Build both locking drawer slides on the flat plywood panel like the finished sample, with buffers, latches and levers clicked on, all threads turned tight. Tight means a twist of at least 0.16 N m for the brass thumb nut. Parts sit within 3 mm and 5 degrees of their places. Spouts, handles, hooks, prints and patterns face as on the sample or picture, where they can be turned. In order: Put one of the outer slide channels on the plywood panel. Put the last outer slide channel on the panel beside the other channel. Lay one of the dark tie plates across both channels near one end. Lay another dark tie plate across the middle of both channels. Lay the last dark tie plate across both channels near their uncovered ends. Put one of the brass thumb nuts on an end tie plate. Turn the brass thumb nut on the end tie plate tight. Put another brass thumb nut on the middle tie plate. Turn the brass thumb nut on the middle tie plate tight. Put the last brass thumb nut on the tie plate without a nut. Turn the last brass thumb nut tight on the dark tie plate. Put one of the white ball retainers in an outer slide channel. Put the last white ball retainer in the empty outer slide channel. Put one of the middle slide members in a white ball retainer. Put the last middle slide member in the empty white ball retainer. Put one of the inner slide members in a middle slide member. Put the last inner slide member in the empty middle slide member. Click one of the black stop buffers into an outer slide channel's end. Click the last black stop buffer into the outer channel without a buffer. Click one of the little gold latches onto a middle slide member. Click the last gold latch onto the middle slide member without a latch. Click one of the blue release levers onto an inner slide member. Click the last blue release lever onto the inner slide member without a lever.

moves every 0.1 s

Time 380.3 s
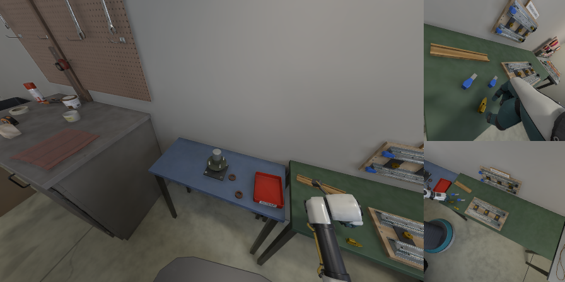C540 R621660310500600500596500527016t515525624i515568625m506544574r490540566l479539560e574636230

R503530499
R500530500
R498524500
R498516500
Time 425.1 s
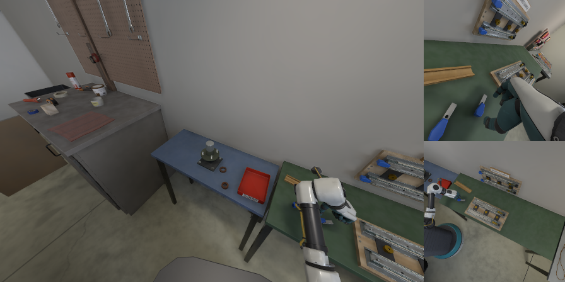C540 R620656314500600500600500494031t515515624i515579626m506543574r490540566l478539559e567636245

hold
hold
hold
hold
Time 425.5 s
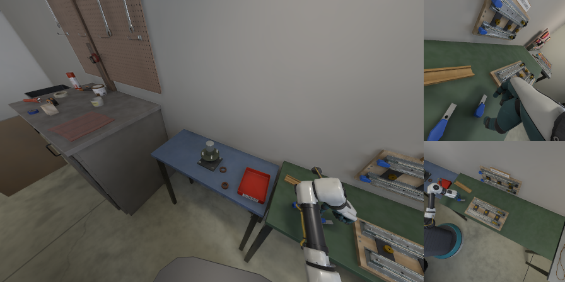C540 R620656314500600500600500494031t515515624i515579626m506543574r490540566l478539559e567636245

R500505500
R501512501
R501523500
R500529500
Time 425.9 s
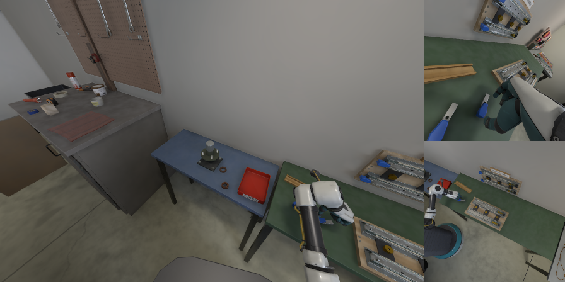C540 R620663314500600500600500494031t515515624i515579626m506543574r490540566l479539559e567636244

R499529499
R499523500
R499515500
R498509500
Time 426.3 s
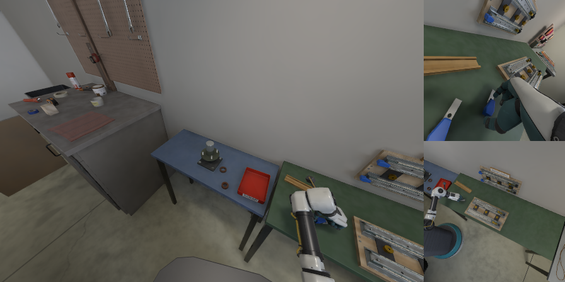C540 R621672314500600500600500494031t515515624i515579626m506543574r490540566l478539559e565637242

R499503500
hold
hold
hold
Rt500506500i500494500
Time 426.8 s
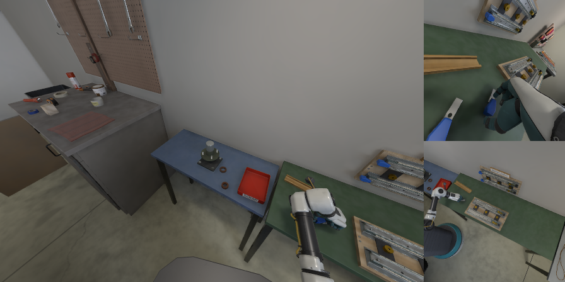C540 R621672314500600500600500494031t515515624i515579626m506543574r490540566l478539559e565637242

hold
Rt500506500i500494500
Rt500505500i500494500
Ri500494500
Rt499500500i500498500
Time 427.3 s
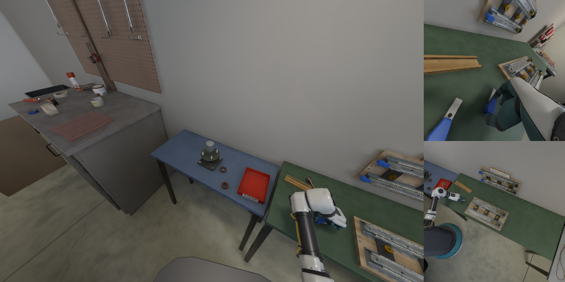C540 R621672314500600500600500494021t516521625i515572626m506543574r490540566l478539559e565637242

Rt501515496i502483495m500500499r500500499l500500499
Rt503532489i505468488m501500497r500500497l500500497
Rt505544481i507458479l501500497
Rm500500497r500500497
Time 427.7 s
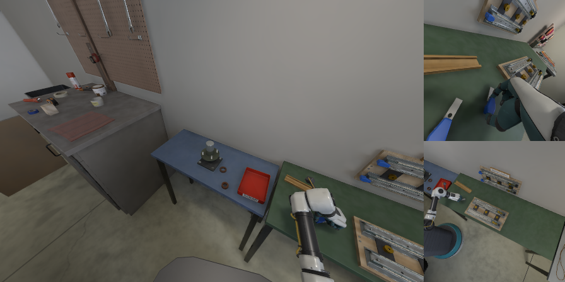C540 R621672314500600500600500494018t513524624i522569626m507543572r490540563l478539557e565637242

R498497499m500500497r500500497l501501498
R498490499t509541482m500500497l501501498
R499480500500501500500t509541482i506459480m500500497r500500497l500500498
R499466502m500500497r500500497l500500498
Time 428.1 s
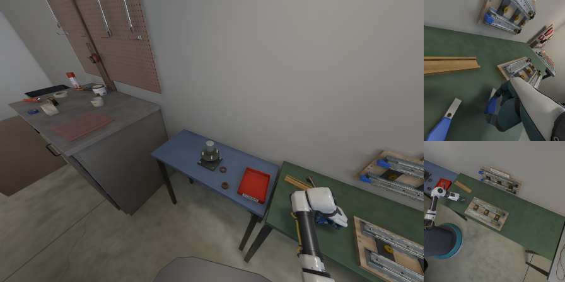C540 R620669314500600500600500494018t515524624i516570625m506543568r490540560l479540554e565637242

R497459506500502500500
R492465516500506500500m500500497r500501497l500501498
R487477526499510500500
R487489526499510500500
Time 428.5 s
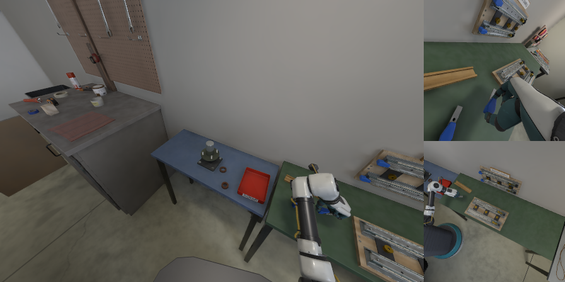C540 R618657320500600500599500486018t517524624i516570625m506543565r491541557l479541552e564634253

R490495520500507500500m500501498r499501499l500501499
R494498509
hold
R499499499
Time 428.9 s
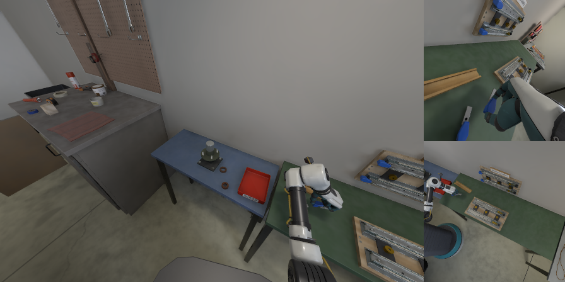C540 R616656324500600500598500480019t517524624i515570625m506544563r490542556l478542551e561632258

hold
hold
B500500496
B502499484
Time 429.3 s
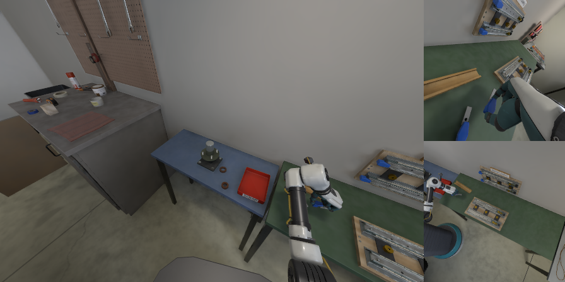C540 R616656325500600500598500480019t517524624i515570625m506544563r490542556l478542551e561632259

B504499466
B505498450
B506497440
B507497435
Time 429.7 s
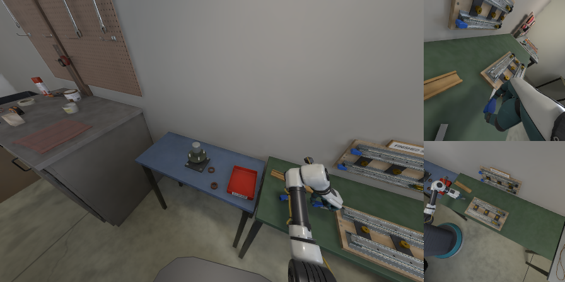C540 R616656325500600500598500480019t517524624i515570625m506544563r490542556l478542551e562632259

B507497433
Rt503541481m500501500r500501499 B506497440
B505498450
B503499466
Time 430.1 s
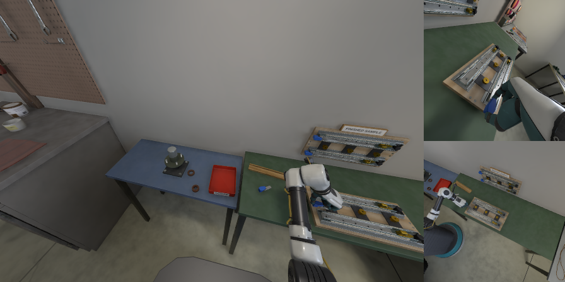C540 R616656325500600500598500480019t517524624i515570625m506545563r490542556l478542551e561632259

B501499483
hold
hold
hold
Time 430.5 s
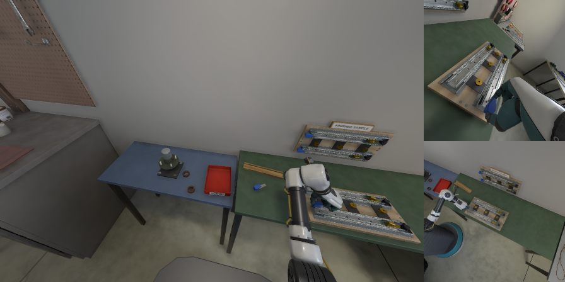C540 R616656325500600500598500480019t516524624i515570625m506545563r490543556l478542551e561632259

hold
R499502498
R499507496
R499511496
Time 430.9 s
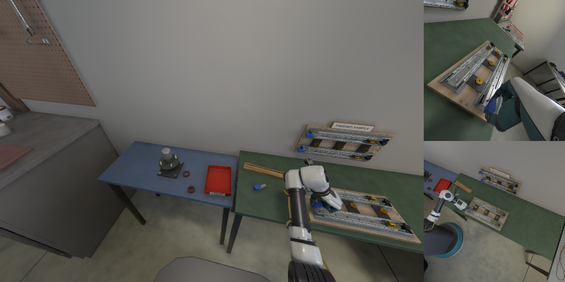C540 R616658324500600500598500480019t516524624i515570625m506545563r490543556l478542551e561633258

R499511498500499500500
R499509499
R499505500
hold
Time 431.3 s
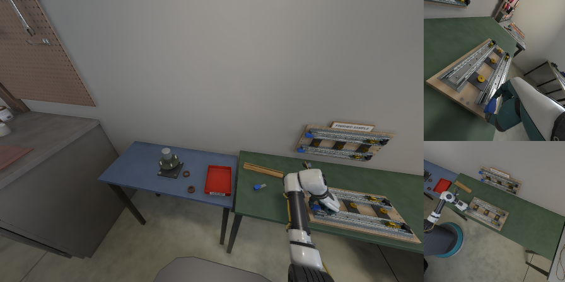C540 R616662324500600500598500481019t516524624i515570625m506545563r490543556l478542551e561633256

hold
R499498499
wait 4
R499498499
hold
hold
R499498499
R499499499500501499500
R499500499
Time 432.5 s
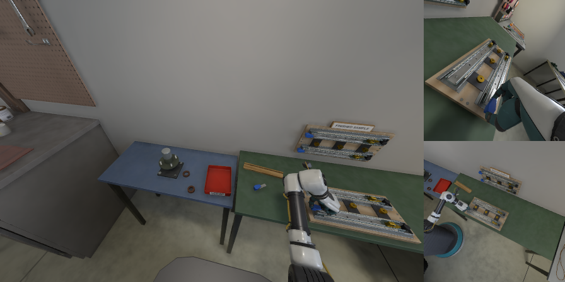C540 R616662324500600500598500481019t516524624i515570625m506545563r490543556l478542551e561633256

R499502499
R499504499
R499505499
R499503499
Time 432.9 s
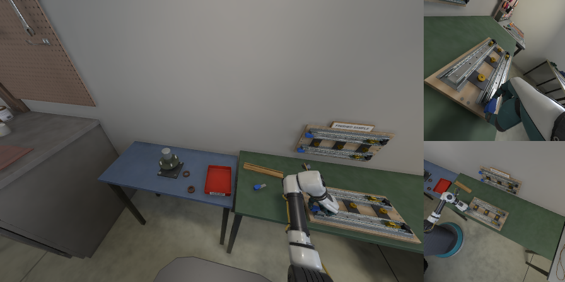C540 R616664323500600500598500480019t516524624i515570625m506545563r490543556l478542551e560634256

R499501499
R499500500
R499500500
hold
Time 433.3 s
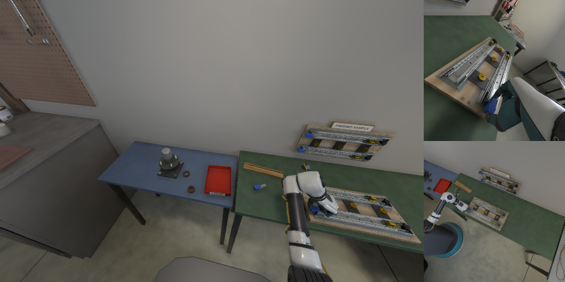C540 R616665324500600500598500480019t516524624i515570625m506545563r490543556l478542551e560634256

hold
Rt503540482
hold
hold
Rt502522494i503477493
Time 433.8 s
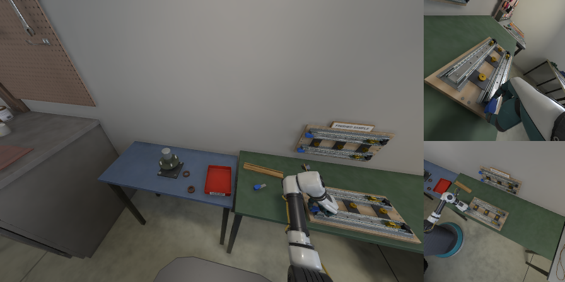C540 R616665324500600500598500480019t515524624i515570625m506545563r490543556l478542551e560634256

Rt501500500i500499500
Rt501498500i500502500
Rt501497499i500504500
Rt500489500i500510500m500499503r500499502l500499501
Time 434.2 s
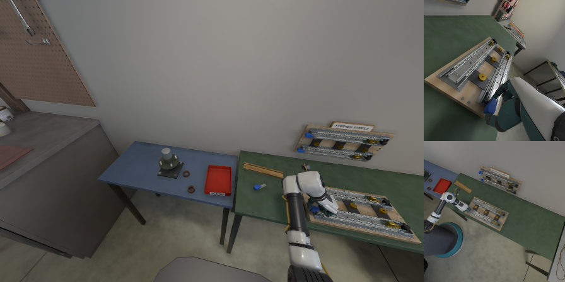C540 R616665324500600500598500480023t516522624i515573625m506545563r490543556l478542551e560634256

Rt500488500i500512500m500498506r500498506l500500503
Rt500492501i500507500m500498507r500499505l500499503
Rt500499500i500501500m500499507r500499503l501498506
R500498499500500501500i500497500m500500505r500500502
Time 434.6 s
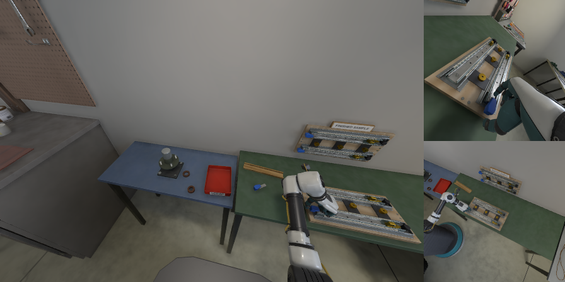C540 R616665324500600500598500480037t516511624i515583625m506543570r490541561l478540555e560634256

R502497498501501503500r500500502l500500503
R502498498501501503500m500500502r500500502l500500502
R501501498m500500501r500500502
R500505499500500501500r500500502
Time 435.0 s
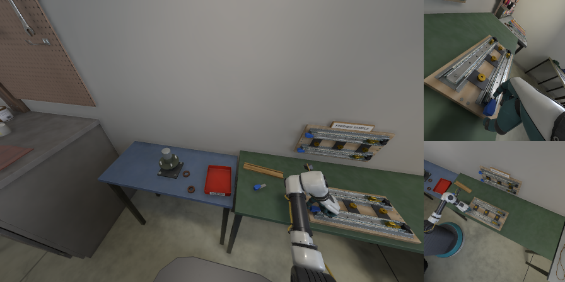C540 R617665323497600501598503480034t516513624i515580626m506543574r490541563l478540558e562634256

R499509499r500500502l501500501
R499511499r500500502
R498515499i500501500
R498518499
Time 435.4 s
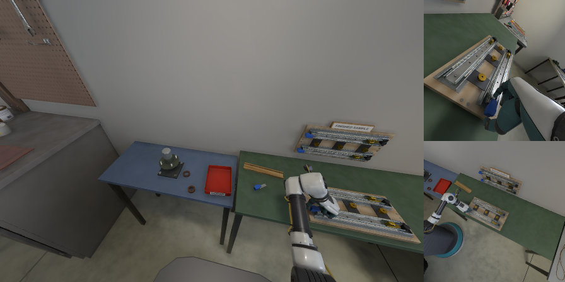C540 R618667324499600502598501479033t515513624i515579625m506543574r490541565l479539559e563634256

R497521499i500502501
R497522499i501503501
Ri501504502
R496518499i501505502
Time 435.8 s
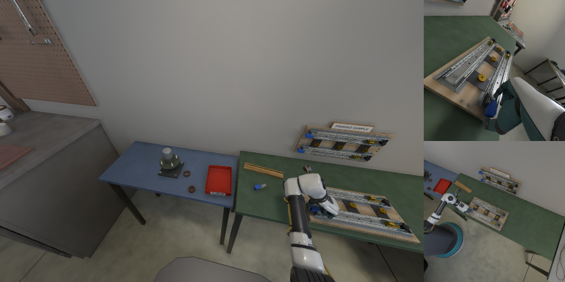C540 R620667325502600502598499479032t516513624i514577624m506543574r490541566l479539560e563634257

R496511499i501506502
R497504499
R498498499i501506502
R498495499499500503500i501505501
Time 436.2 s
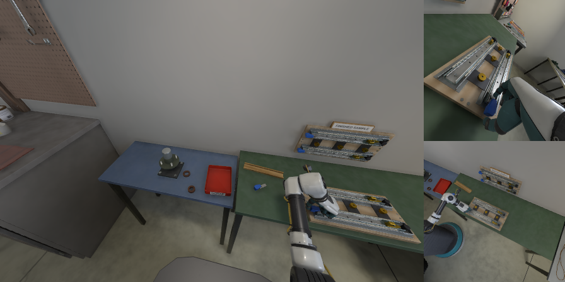C540 R618667323499600501598501479034t516513624i515581626m506543574r490541566l479539560e562634256

R497494500499500500500
R495494500499500498500
Ri500498499
Ri499496499
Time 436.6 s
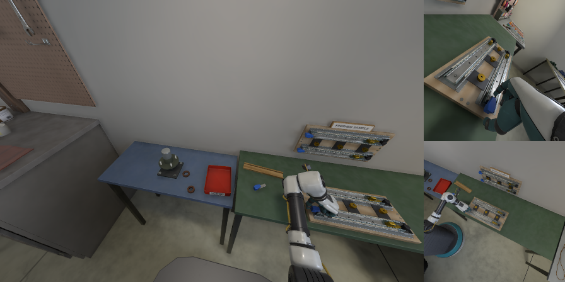C540 R616665323500600500598500479036t516513624i516584626m506543574r490541566l479539560e561634256

hold
hold
hold
R499498500t499500500
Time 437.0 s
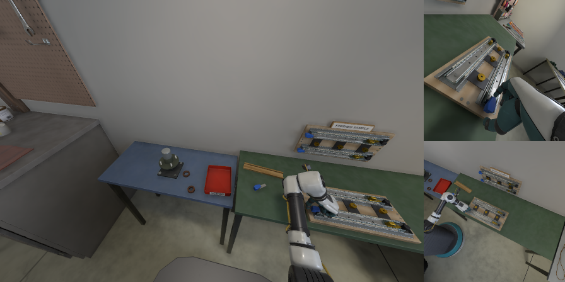C540 R616665323500600500598500479034t516513624i515581625m506543574r490541566l479540560e561634256

hold
R499498500
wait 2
R502498500
R503499500501499500500
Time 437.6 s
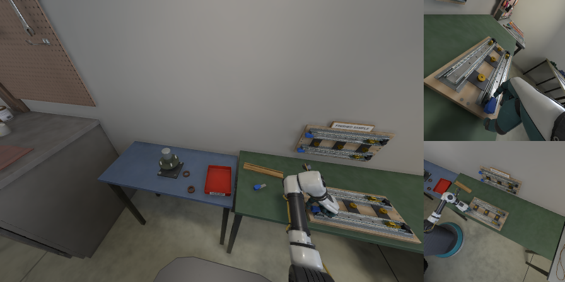C540 R617665323500600500598500479034t515513624i515581625m506543574r490541566l479539560e561634256

R503499499
hold
hold
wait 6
Rt500505500i500495500
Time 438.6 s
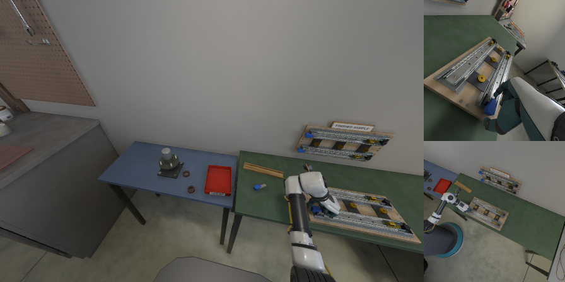C540 R618665323500600500598500480034t515513624i515581625m506543574r490541566l479540560e562634255

hold
Rt500505500i500495500
Rt500504500i500495500
Rt500503500i500495500
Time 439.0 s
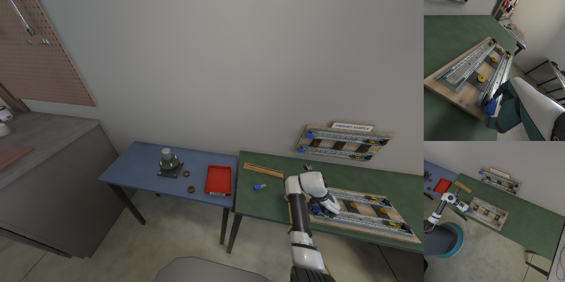C540 R618665323500600500598500480027t515518624i515576625m506543574r490541566l479540560e562634255

Rt500503500i500495500
Rt500503500i500495500
Rt500504500i500495500
Rt500501500i500498500
Rt500508499i501491498m500500499r500500499l500500499
Rt501516497i502483496m500500497r500500497l500500497
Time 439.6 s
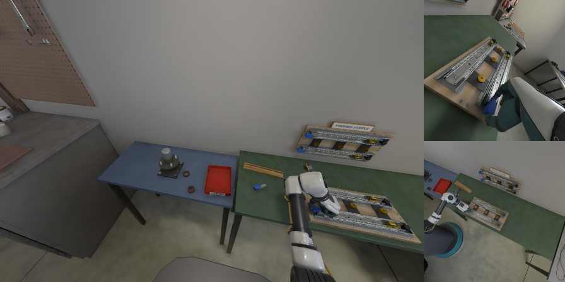C540 R618665323500600500598500480021t515521624i515570625m506543573r490541565l479540559e562634255

Rt502521495i503479494
Rm500500497r500500497
Rt502523494i503478493m500500497r500500497l501501498
R499499499m500500497l501501498
Rm500500497r500500497l501501498
R499498499m500500497l500500498
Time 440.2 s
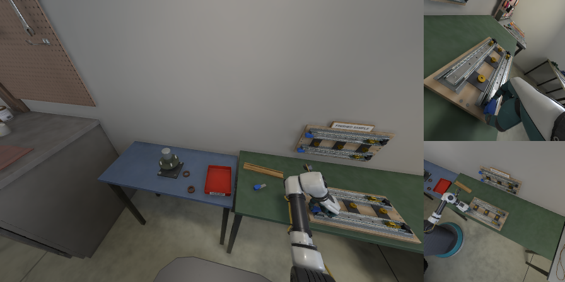C540 R618665323500600501598500480019t515522624i514569625m507543568r490541561l479540555e562634255

R499496499m500500497r500501497l500500498
R499493499
R499491499m500501497r500501498l500500498
R499492499
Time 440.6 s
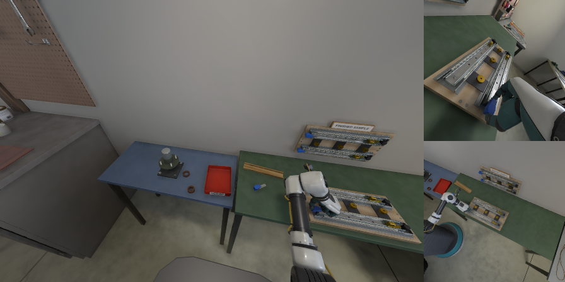C540 R618665323500600500598500480019t515522624i514569625m507543565r490541558l479541553e562634255

hold
Rm500501499r499501499l500501499
hold
hold
R495499501
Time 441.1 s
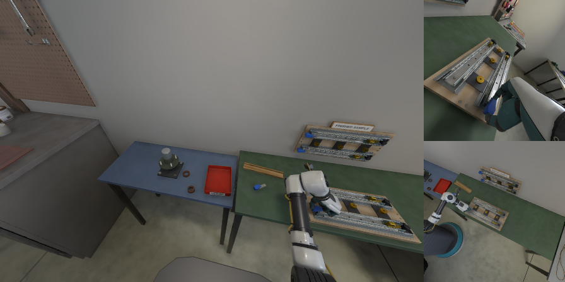C540 R618664323500600500598501480020t515522624i514569625m507545563r490542556l478541551e562633255

R493501502
R493503502
R496504500
R498502499
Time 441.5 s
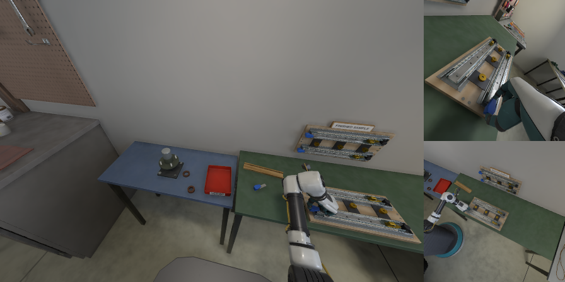C540 R616665324500600500598500480020t515522624i514569625m507545563r490542556l478541551e561634256

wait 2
Rt501511498i502489498
Rt501500500i500499500
R499499500t500498500i500502500
Rt500496500i500504500
Rt500494500i500507500m500499503r500499502l500499501
Ri500507500m500499507r500499504l500499504
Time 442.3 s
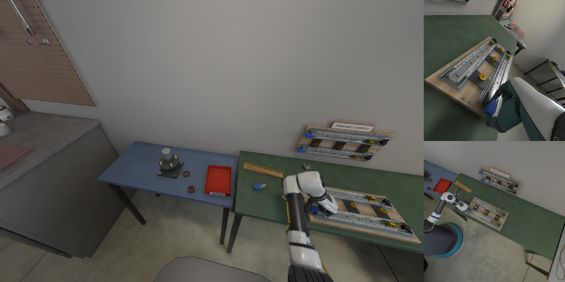C540 R616666324500600500598500480027t515518624i514573626m507545563r490542557l478541551e561634256

Rt500498500i500504500m500498507l500499503
Rm500499507r500499507l501499506
R499495499t500501500m500500505l501499504
R499490499r500499505l501499504
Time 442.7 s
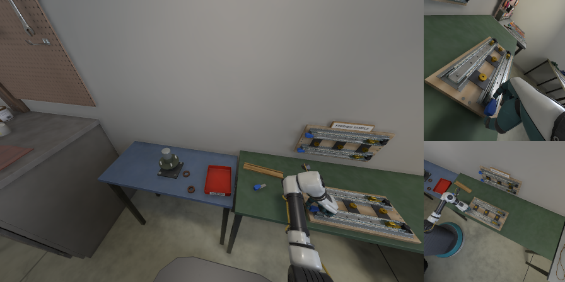C540 R616665324500600500598500480030t515515624i514578626m507543572r490540564l478539557e560634256

R499484499
R499478499m500500501
R499477500
R499481500
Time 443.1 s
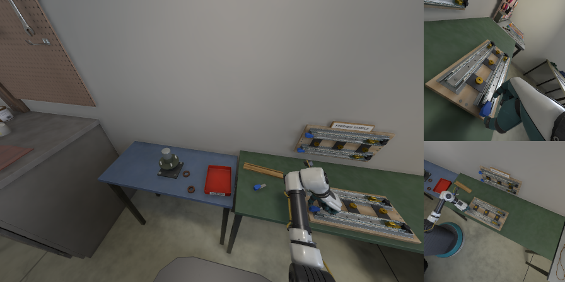C540 R616659324500600501598500480030t515516624i514578626m507543574r490540566l479539559e561633257

R499489500
R499495499
hold
hold
B500501504
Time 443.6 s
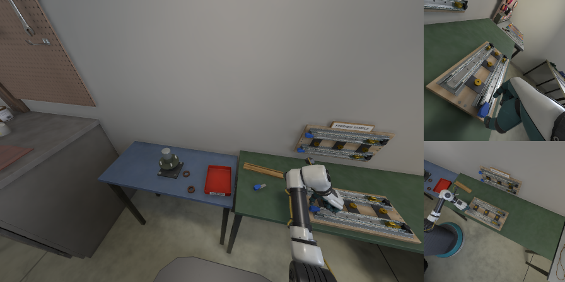C540 R616656324500600501598500480030t515516624i514578626m507543574r490540566l479539559e562633258

B499505516
B499511533
B498516549
B497519559
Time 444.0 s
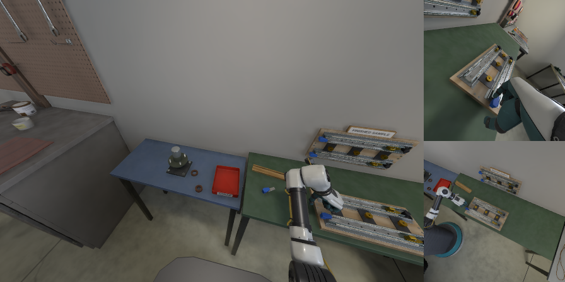C540 R615656324500600501598500480030t515516624i514578626m507543574r490540566l479539559e560633258

B497521566
B497522566
B497520561
B497516551
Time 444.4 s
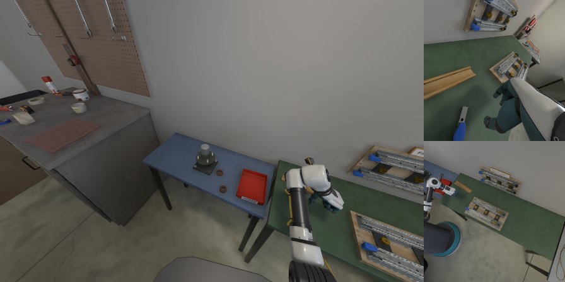C540 R616656324500600500598500480030t515516624i514578626m507543574r490540566l479539559e562633257

R500498498 B498511537
B499506520
hold
hold
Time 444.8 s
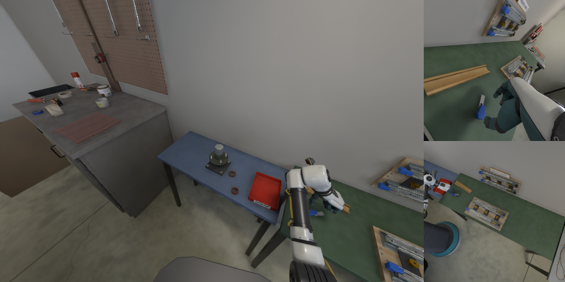C540 R617656324500600500598500480030t515516624i514578626m507543574r490540566l479539559e563633258

hold
hold
hold
R497499499500495500500t500499500i500501500
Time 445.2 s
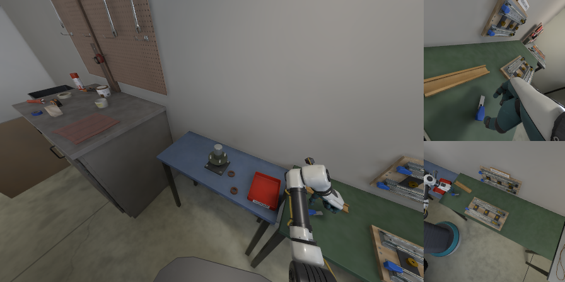C540 R616656324500600500598500480030t515516624i514578626m507543574r490540566l479539559e561633258

R496502498500490500500
R496511497500484500500
R495519497500483499500
R496525497500487499500
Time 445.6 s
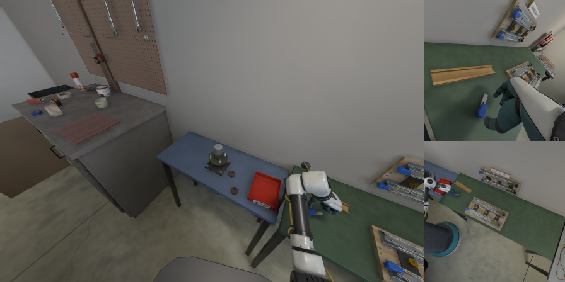C540 R615659323500600500600500495031t515515624i514578625m507543574r490540566l479539559e561635252

R497526498500493500500
R498523500
R499518500
R499512500
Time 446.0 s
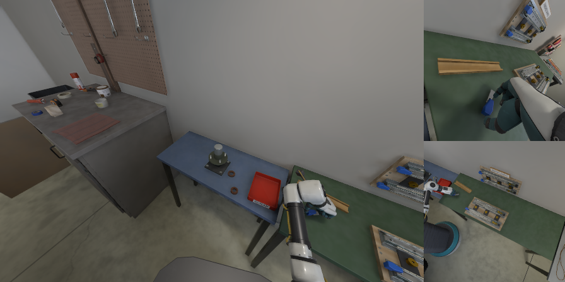C540 R615670323500600500600500504031t515515624i514578625m507543574r490540566l479539559e560637249

R499507499
hold
hold
hold
hold
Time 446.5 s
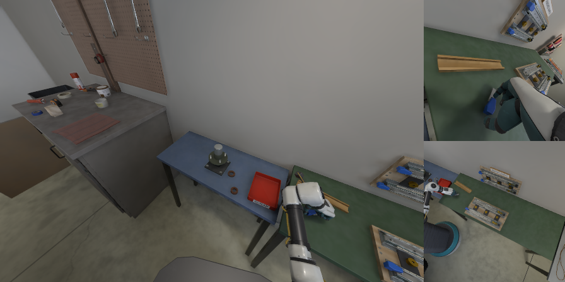C540 R615672323500600500600500504031t515515624i514578625m507543574r490540566l479539559e559637248

hold
R499498501
hold
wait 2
Rt500505500i500494500
